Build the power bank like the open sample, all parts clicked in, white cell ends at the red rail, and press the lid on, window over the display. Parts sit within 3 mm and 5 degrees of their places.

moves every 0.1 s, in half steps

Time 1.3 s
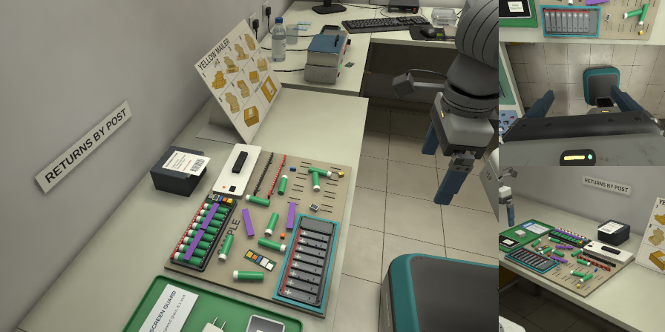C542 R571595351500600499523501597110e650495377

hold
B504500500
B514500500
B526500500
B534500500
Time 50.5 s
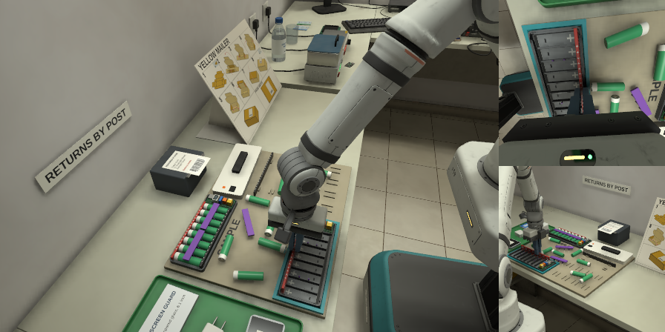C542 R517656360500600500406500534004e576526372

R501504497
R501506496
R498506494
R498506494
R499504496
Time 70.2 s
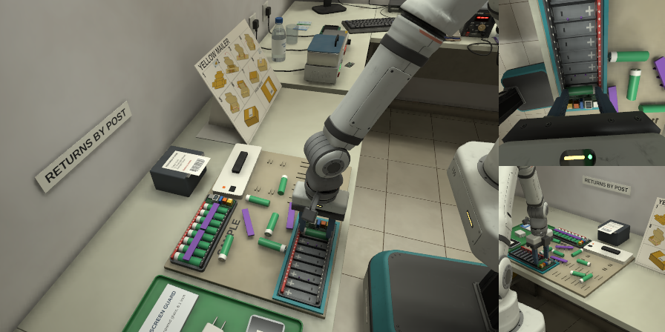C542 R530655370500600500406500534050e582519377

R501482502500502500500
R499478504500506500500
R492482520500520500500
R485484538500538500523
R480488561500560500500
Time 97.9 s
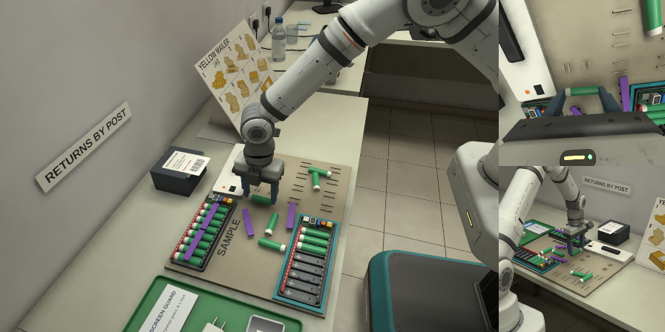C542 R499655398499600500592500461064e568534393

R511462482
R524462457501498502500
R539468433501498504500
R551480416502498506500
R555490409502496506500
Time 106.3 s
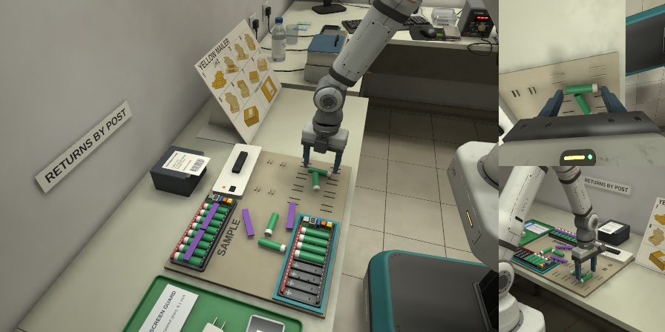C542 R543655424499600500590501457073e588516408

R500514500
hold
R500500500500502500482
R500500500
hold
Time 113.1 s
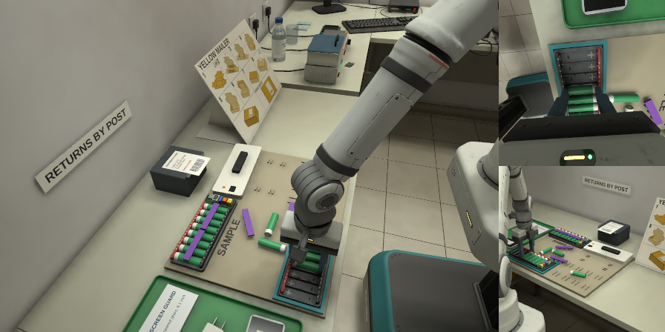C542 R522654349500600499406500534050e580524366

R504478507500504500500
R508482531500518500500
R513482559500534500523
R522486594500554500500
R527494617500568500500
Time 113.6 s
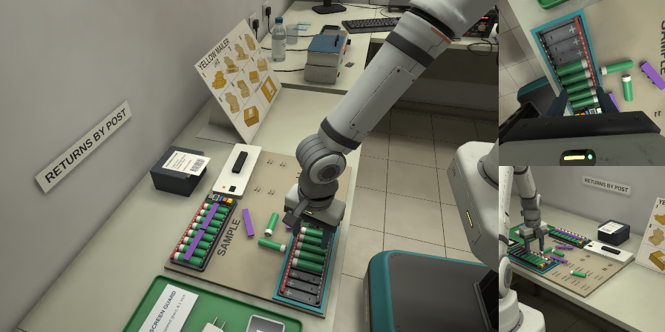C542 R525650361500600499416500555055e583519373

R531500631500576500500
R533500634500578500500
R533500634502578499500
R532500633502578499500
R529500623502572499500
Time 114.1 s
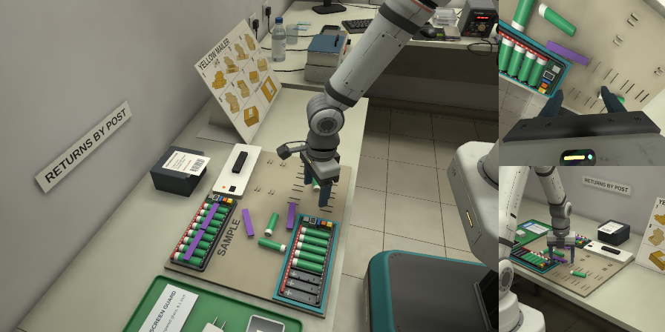C542 R535650398499600499478501597073e587515391

R527498609500562500500
R519500580502546499500
R513500553502530499500
R506500525502516499500
R501500510
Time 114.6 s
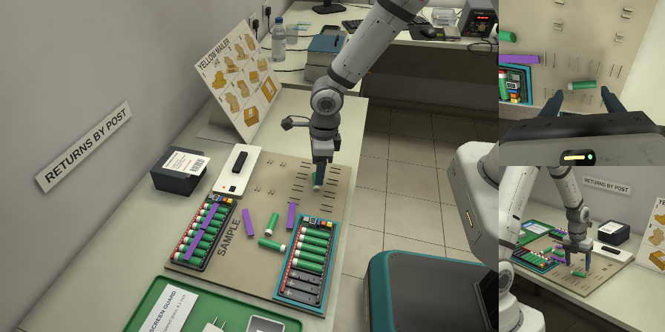C542 R539650414499600500509500600073e589514401

hold
hold
hold
R500508500
R498518501
R498528501
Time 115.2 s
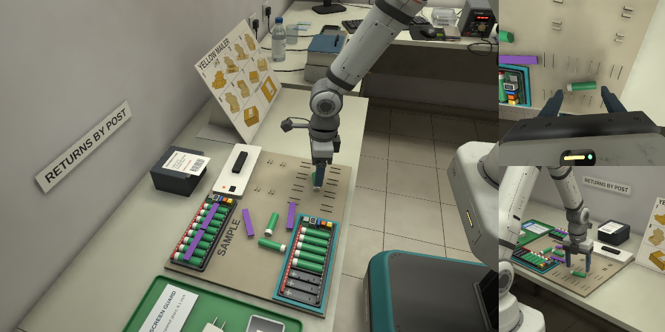C542 R538652414500600500509500600073e588515402

R498530501
R500524500
R500514500
hold
R502502499500500500482
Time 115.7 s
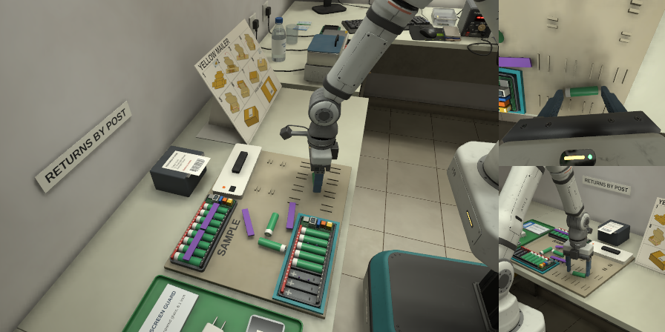C542 R538657414499600500509500600073e584518403

hold
hold
hold
hold
hold
R500498500
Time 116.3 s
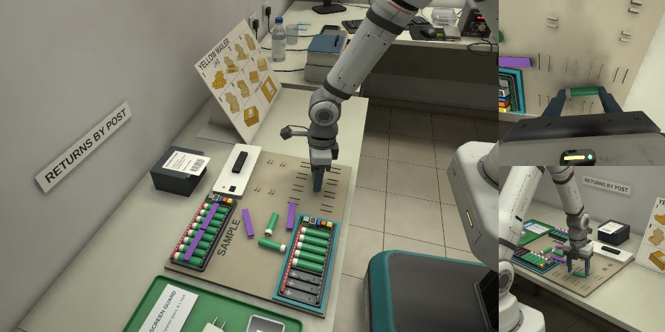C542 R538657414499600500509500600064e584518403

R500490500
R499480498
R499468490500506500500
R494462475498518501500
R486462444498542501500
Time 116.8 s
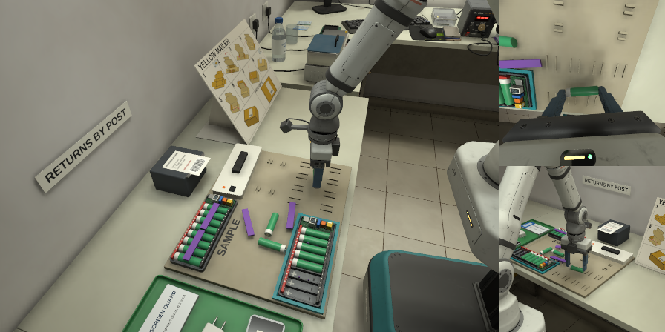C542 R537651411499600499518501598064e588515401

R478468412496564501500
R472480387496582501500
R471492377494590502500
R470498373495594504500
R468500376495596504500
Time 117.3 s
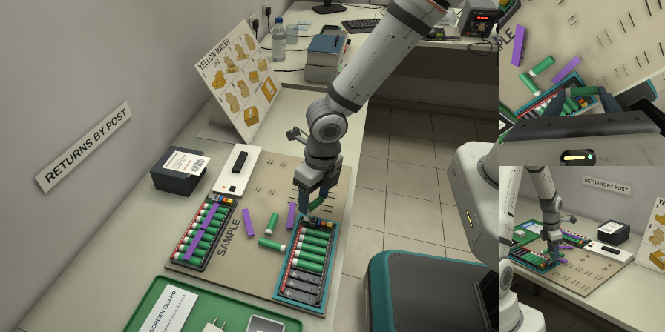C542 R530647381496600498581504559064e588513386

R468500376497596505500
R468500376497594505500
R470500379497590505500
R473500391497584505500
R479500414499568504500
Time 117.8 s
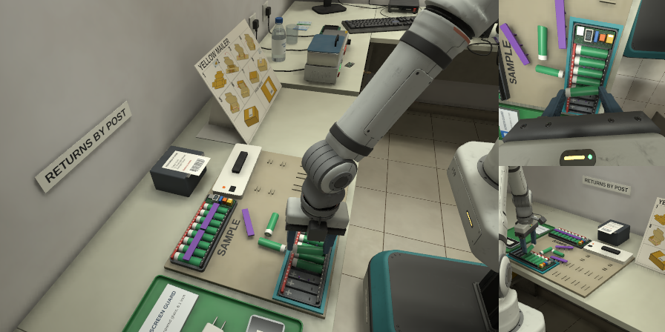C542 R522647351492600501598508484064e586518369

R484500438501550504500
R491504467501528502500
R496510487498512501500
R499514498498504501500
R500514500
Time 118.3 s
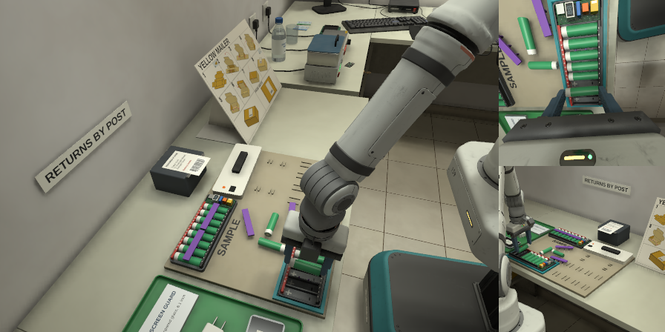C542 R520649344491600502594509466064e584521364

R502510499
R500506500
R500502500
hold
hold
R500504500
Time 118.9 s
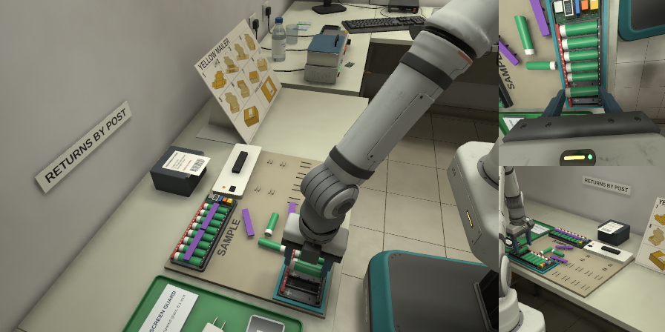C542 R520651344491600502594509466064e583522363

R500510500
R502512499
R504510499
R504510499499500496500
R502512499497500490500
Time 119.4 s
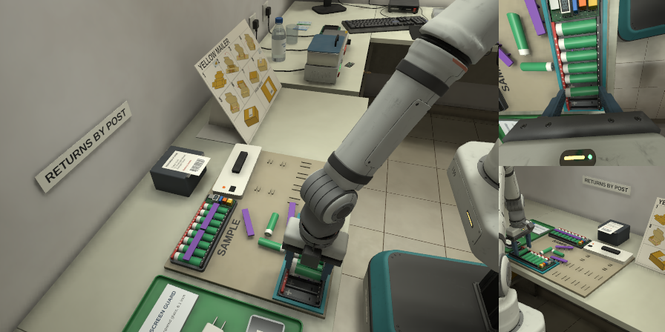C542 R521654344493600502594507466064e582523363

R498512501496500489500
R498510501496500489500
R498506501498500492500
R498504501499500496510
R500502500500500500505
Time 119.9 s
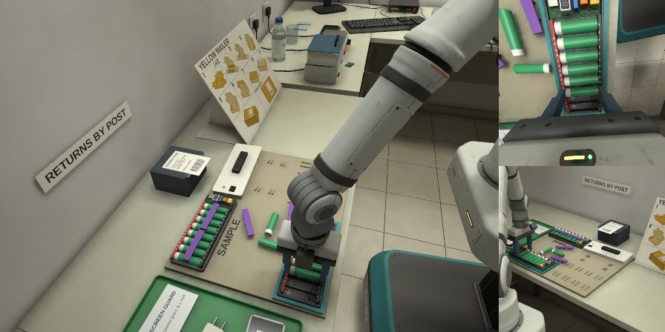C542 R520656344500600500594500466068e578526363

hold
hold
R500498500
R500494500
R500490500500500500481
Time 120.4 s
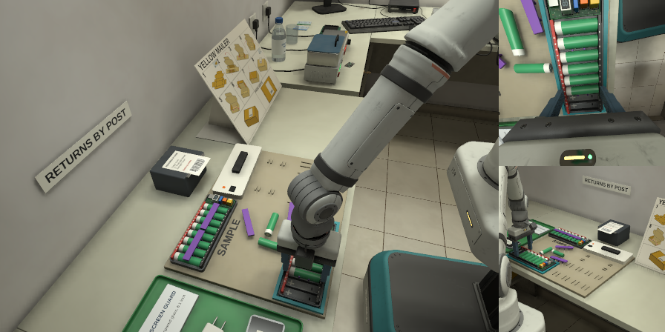C542 R520655344500600500594500466064e578526363

hold
hold
hold
hold
R500506500
R500514500
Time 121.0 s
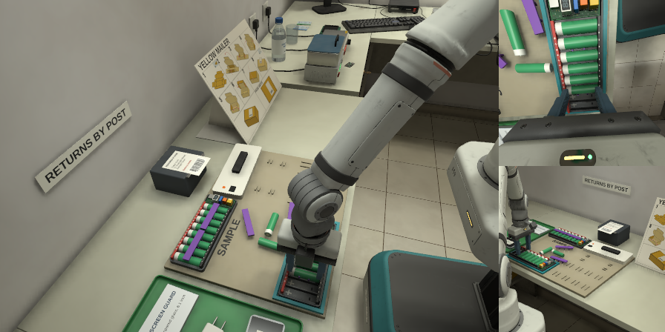C542 R520655344500600500594500466050e579526363

R500518500
R500516500
hold
R500518500
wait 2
R500502500
R500488500
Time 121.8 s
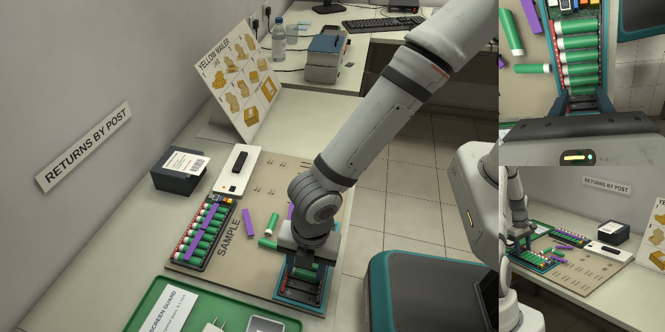C542 R520656344500600500594500466050e578526363

R500480500500498500500
R501478504498494501500
R493482517498480501500
R485484532500460500519
R479488551500436500500
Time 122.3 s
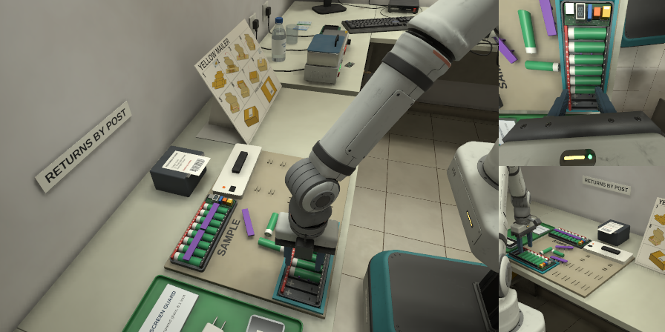C542 R519651348500600499598500480050e580524366

R474494563500420500500
R470498571500410500500
R468500571500406500500
R468500571500406500500
R468500571501408502500
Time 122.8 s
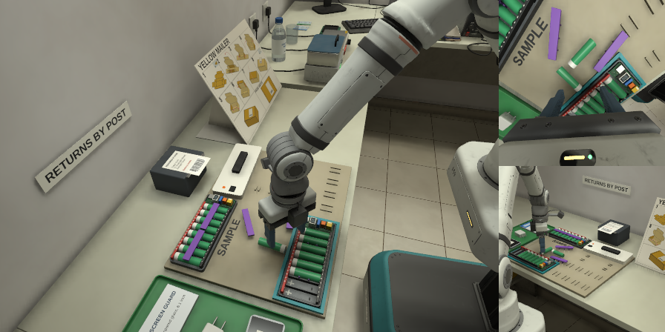C542 R511650365500600499583501555069e576525375

R471500568501414502500
R477500558502424499500
R482498543502444499500
R488500527500464500500
R494500514500482500500
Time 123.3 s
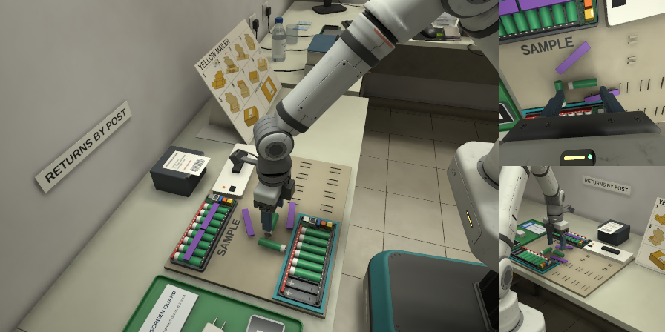C542 R506650379500600499539501592069e573527382

R497500505500492500500
hold
hold
hold
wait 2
R500508500
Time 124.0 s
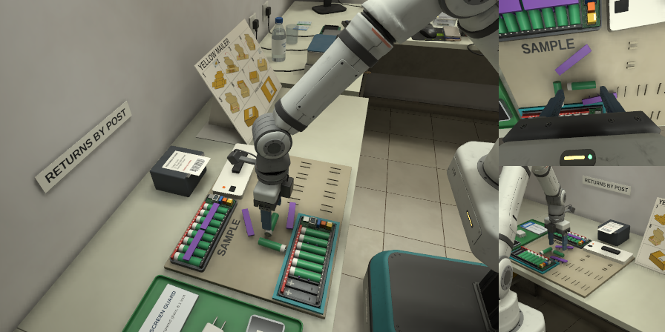C542 R506650379500600499535501594069e573527383

R499518498
R499528498
R500530500
R500524500
R500514500
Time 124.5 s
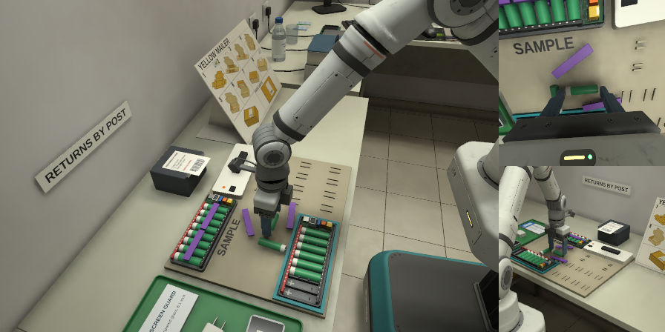C542 R505656379500600499535501594069e570531383

hold
R502502499500500500486
hold
hold
hold
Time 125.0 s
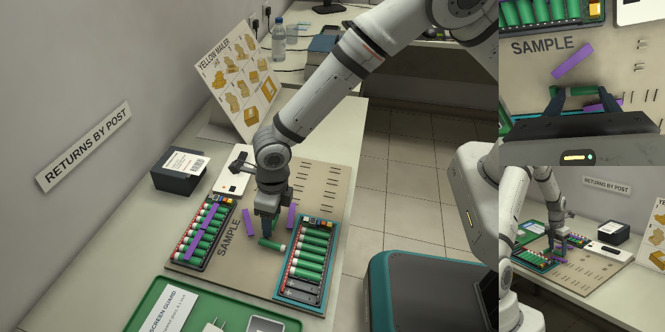C542 R506657379500600499535501594064e570531382

R500498500
R500490500
R500482500
R503470495501508502500
R507460483500518500500
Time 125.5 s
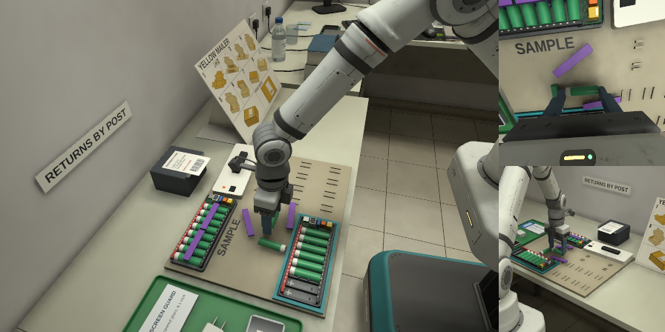C542 R506654379499600499537501593064e572529382

R514460460498542501500
R520468437496568501500
R525482422497586503500
R527492416496594506500
R529498413496598506500
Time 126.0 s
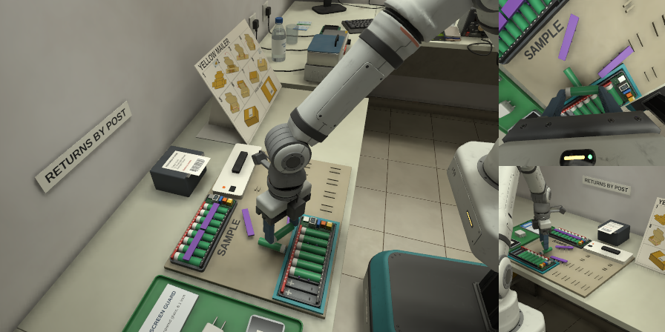C542 R511647363496600498583504555064e578523375

R529498413497598505500
R528498417499596504500
R526500424500588506500
R521500441499570504500
R516500457499552503500
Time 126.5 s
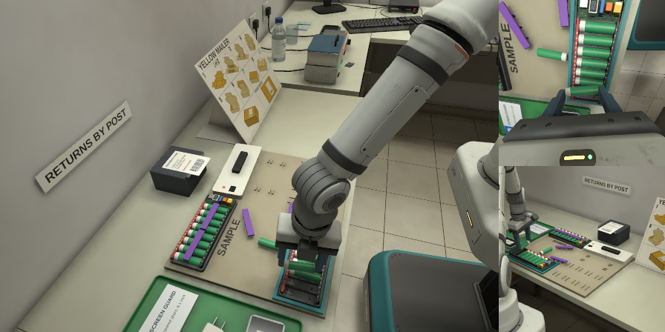C542 R517647344492600501598508485064e583521363

R507504477499530503500
R503510489
R501514497500504500500
R500514500
R500510500
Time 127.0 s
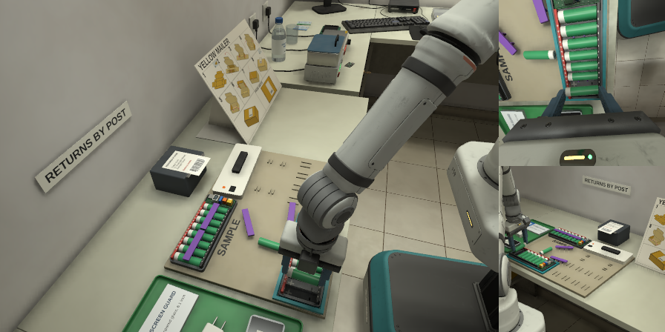C542 R518650339491600503594509466064e583523361

R500506500
hold
hold
hold
R501504502
R501508502
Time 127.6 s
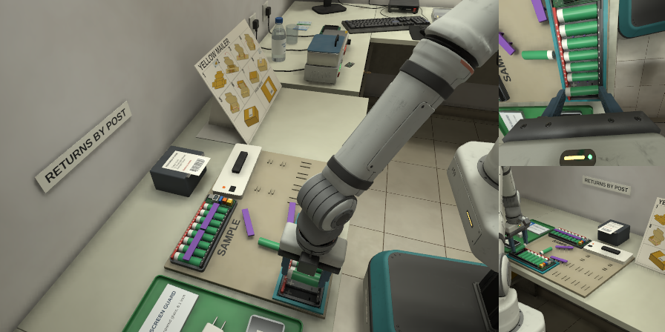C542 R518651339491600503594509466064e582524360

R502510499
R506510498
R504510499499500496500
R502512499498500492500
R498512501496500489500
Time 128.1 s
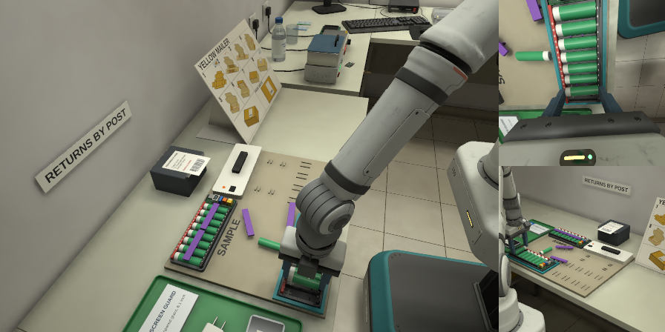C542 R519654339494600502594506466064e580525360

R498510501496500487500
R498506501
R500504500497500497510
R500500500498500501505
R500500500
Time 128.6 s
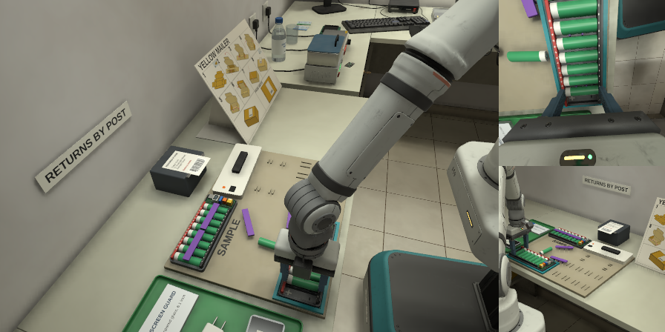C542 R519656339500600499594500466067e578528361

hold
hold
R500494500
R500490500500500500481
hold
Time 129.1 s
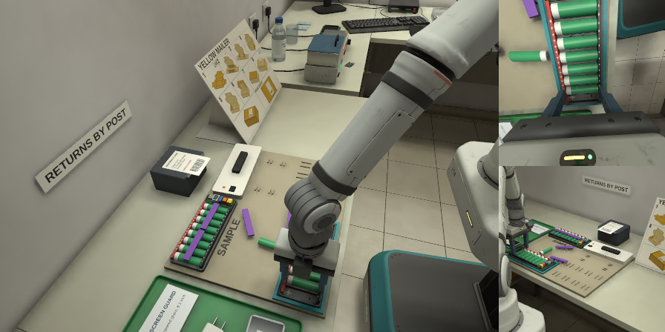C542 R519655339500600499594500466060e578527361

hold
hold
hold
R500506500
R500514500
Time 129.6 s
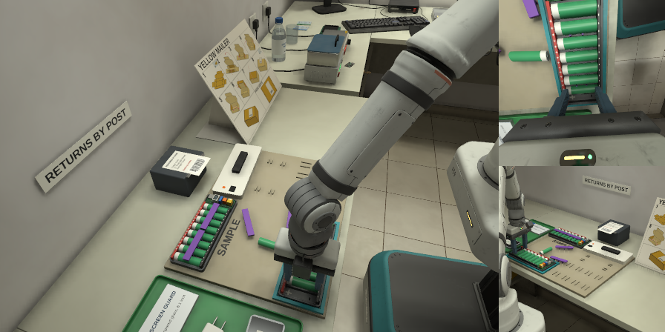C542 R519655339500600499594500466050e578527361

R500516500
R500516500
hold
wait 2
R503502501
R503488501
